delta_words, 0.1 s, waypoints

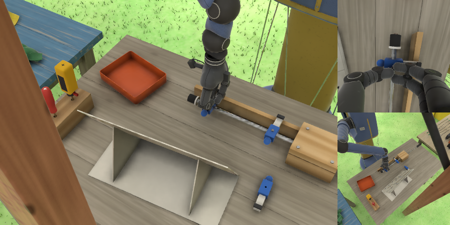R 104 965 858, 1 100 0, 53 -1 85, 0, tips 0 -11 158, 15 8 160, -15 5 159. Camera 1043, -3 76 65, 100 4 0

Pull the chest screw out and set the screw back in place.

R up 4 cw 1t500502499i500496498m500499500
